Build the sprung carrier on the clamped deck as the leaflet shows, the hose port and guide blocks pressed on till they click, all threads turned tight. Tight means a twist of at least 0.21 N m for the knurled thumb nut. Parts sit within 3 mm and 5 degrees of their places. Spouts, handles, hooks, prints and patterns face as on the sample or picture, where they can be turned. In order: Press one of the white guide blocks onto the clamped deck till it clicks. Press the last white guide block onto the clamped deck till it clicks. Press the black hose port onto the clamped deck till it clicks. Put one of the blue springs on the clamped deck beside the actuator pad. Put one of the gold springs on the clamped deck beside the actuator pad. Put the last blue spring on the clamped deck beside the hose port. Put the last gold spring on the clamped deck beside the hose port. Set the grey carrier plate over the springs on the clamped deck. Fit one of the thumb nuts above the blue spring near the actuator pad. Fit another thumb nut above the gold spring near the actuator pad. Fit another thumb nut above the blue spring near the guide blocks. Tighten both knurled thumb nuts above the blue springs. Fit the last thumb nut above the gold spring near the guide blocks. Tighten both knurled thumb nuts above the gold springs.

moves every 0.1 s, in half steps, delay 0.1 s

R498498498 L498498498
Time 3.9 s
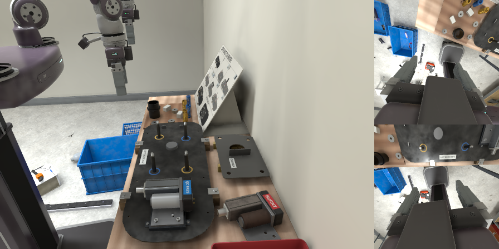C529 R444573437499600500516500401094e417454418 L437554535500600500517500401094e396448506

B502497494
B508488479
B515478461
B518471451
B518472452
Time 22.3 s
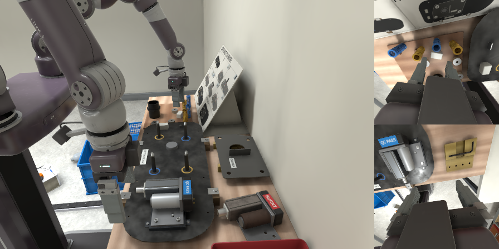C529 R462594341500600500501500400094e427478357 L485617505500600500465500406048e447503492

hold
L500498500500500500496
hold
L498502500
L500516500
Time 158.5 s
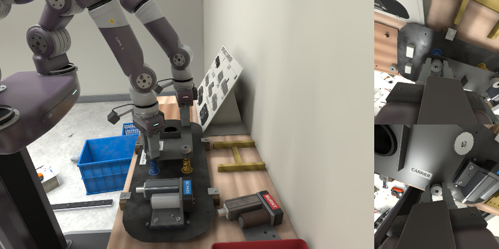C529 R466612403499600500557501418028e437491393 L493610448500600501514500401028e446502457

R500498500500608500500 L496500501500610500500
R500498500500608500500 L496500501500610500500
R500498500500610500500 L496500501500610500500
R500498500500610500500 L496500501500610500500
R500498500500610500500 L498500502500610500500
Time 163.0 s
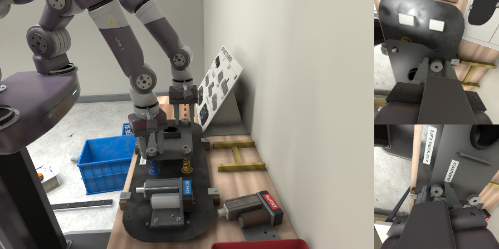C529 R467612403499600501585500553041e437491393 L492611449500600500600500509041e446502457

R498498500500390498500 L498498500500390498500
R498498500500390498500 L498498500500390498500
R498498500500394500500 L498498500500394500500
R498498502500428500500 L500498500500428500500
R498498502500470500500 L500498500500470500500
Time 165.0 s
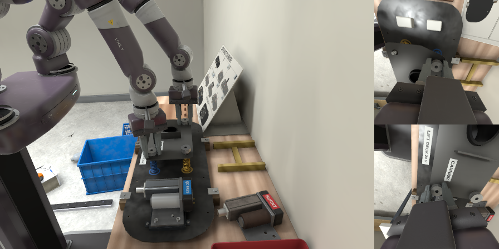C529 R467612403500600501596500528028e437491393 L492611448500600500598500482028e446502457

R500498502500610502500 L498498500500610500500
R500498502500610502500 L498498500500610500500
R500498502500610502500 L496498499498610500500
R500498502500610502500 L496498499498610500500
R500498502500608500500 L496498499500610500500
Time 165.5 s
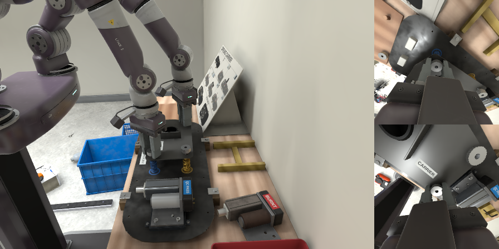C529 R466612403499600500573501432028e437491393 L492611448500600500534500406028e446502457

R500498500500610500500 L496498499500610500500
R500498500500610500500 L496498501498610500500
R500498500500610500500 L496498501500610500500
R500498500500610500500 L496498501500610500500
R500498500498608500500 L498498502500610500500
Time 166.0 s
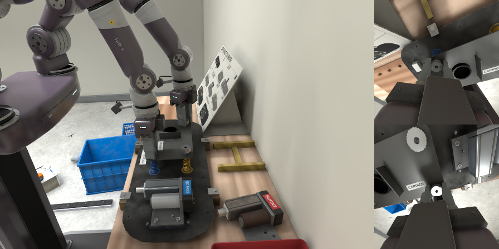C529 R466612403499600501479501402028e437491393 L492611448500600500436500423028e446502457

R500498500498608502500 L498498502500610500500
R500498500498610502500 L498498502500610500500
R500498500498610500500 L498498502500610500500
R500498500498610500500 L498498502500610500500
R500498500498610502500 L498498502500610500500
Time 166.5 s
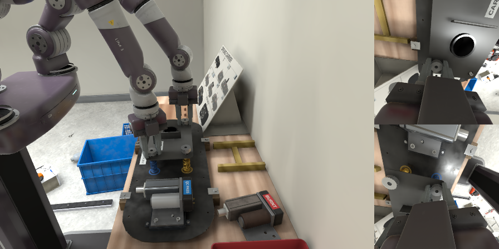C529 R466612403499600501405499468028e437492393 L492611448500600500401500515028e446502457

R500498500498610502500 L498498502500610500500
R500498500500608502500 L498498502500610500500
R500498500500610500500 L498498502500610500500
R498498500500610500500 L498498502500608500500
R498498500500592502500 L498498502500594500500
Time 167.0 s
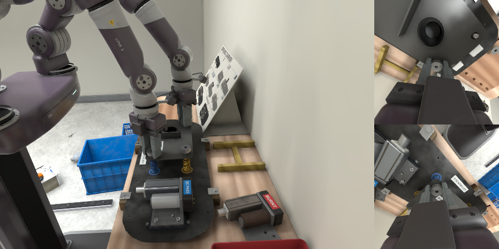C529 R467612403499600501418499557028e437492393 L492611448500600500453500589028e446502457

R498498500500550502500 L498498502500550500500
L498498500500516500500
hold
hold
R498498500500500500513 L498498502500498500513
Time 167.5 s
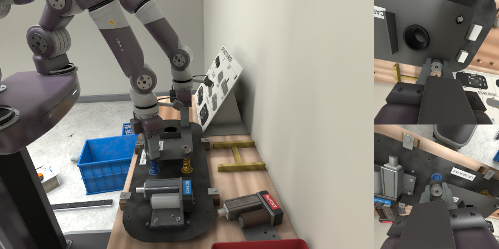C529 R467612403499600501449499586028e437492393 L492611448500600500496500600028e446502457

hold
L498498500
hold
R498498500500482500500 L498498500500484500500
R498498500500440500500 L498498500500440500500
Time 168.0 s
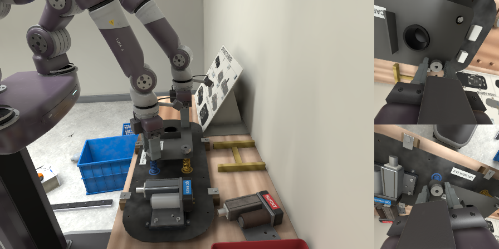C529 R467612403499600501448499585041e437492393 L492611448500600500493500600041e446502457

R498500500500406500500 L498498500500404500500
R498500502500392500500 L498498500500392500500
R498498502502390500500 L498498502500392500500
R498498500502390500500 L498498502500390500500
R498498500500392500500 L498498500502390500500
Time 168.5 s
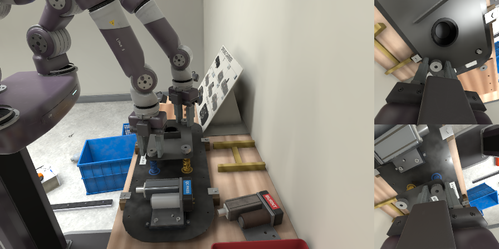C529 R467612403499600501401499512041e437492393 L492611449500600500418500557041e446502457

R498498500500390498500 L498498500502390500500
R498498500502390500500 L498500500500390500500
R498498500502390500500 L498500500500390500500
R498498500500390500500 L498498500500390500500
R498500500500390500500 L498498500500390500500
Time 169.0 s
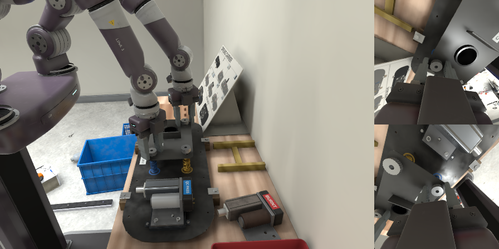C529 R467612403499600501439500421041e437492393 L492611449500600500409500458041e446502457

R498500500500392500500 L498498500500390500500
R498498500502392500500 L498498500500392500500
R498498500502390500500 L498498500500392500500
R498498500500390498500 L498498500500390500500
R498498500500390498500 L498498500500390500500
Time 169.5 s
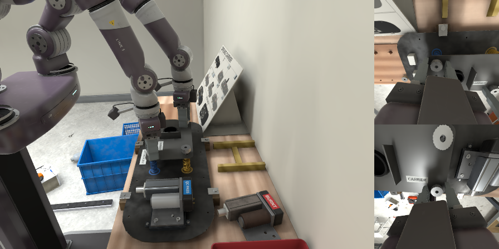C529 R467612403498600501527501404041e437492393 L492611448500600500479500402041e446502457

R498498500500392500500 L498498500500390500500
R498498500500392500500 L498498500500390500500
R498498502500390500500 L498498500500392500500
R498498502502390500500 L498498502500392500500
R498498500502390498500 L498498502500390500500
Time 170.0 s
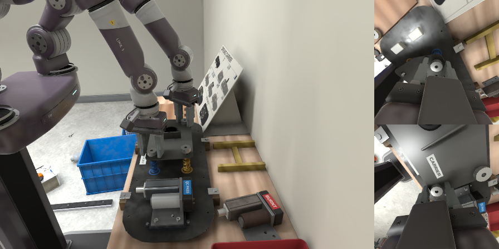C529 R467612403499600500599501484041e437492393 L492611448500600500580500440041e446502457

R498498500500392498500 L498498500500390500500
R498498500500390498500 L498498500500390500500
R500498500500390500500 L498498500500390500500
R498498500500390500500 L498498500500390498500
R498498500500390500500 L498498500500390498500
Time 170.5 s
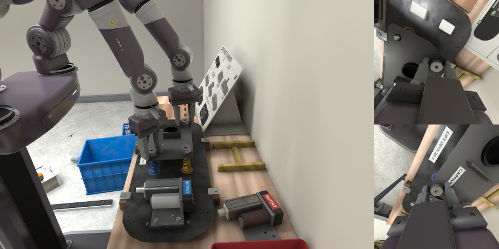C529 R467612403499600501572500570041e437492393 L492611448500600500596500529041e446502457

R498498500502392498500 L498498500500390500500
R498500500502408498500 L498498500500408500500
R498500500500450500500 L498498500500450500500
R500498500500486500500 L498498500500486500500
L500498500500498500500
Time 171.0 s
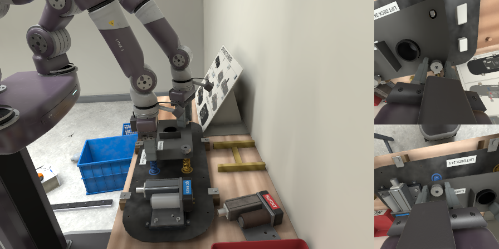C529 R467612403499600501496499600041e437492393 L492611448500600500542500591041e446502457

R498498500
hold
R498498500500500500460 L498498502500500500460
hold
hold
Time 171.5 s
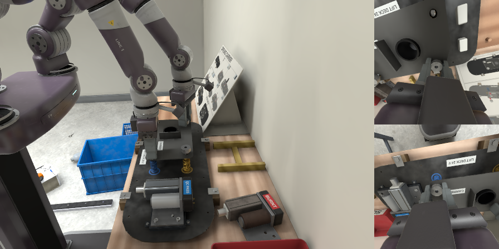C529 R467612403499600501496499600029e437492393 L492611448500600500542500591028e446502457

hold
R498498500500516500500 L498498500500518500500
R498498500500558500500 L498498500500558500500
R498498500498592500500 L498498500500592500500
R498498500498604500500 L498498502500604500500
R498498502498604502500 L498500502500604500500
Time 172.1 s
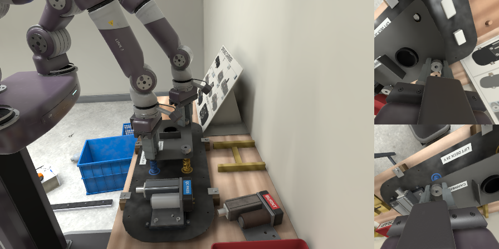C529 R467612403499600501534499594028e437492393 L492611448500600500573500568028e446502457

R498498502498604502500 L498500502500604500500
R498498502498604502500 L498500500500606500500
R498498502498604502500 L498500500500606500500
R500498502500604502500 L498500500498604500500
R500498502500606502500 L498500500498606500500
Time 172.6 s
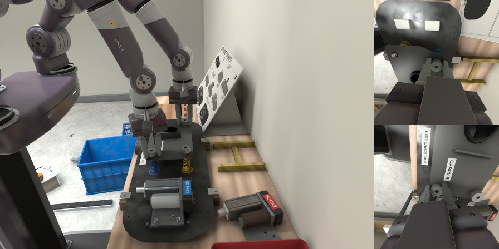C529 R467612403500600501597500524028e437492393 L492611448500600500597500477028e446502457

R500498502500606502500 L498500500500606500500
R500498502500606502500 L498500502500606500500
R500498502500604502500 L498500502498604500500
R500498502500604500500 L498500502498606500500
R500498502500604500500 L498500500498606500500
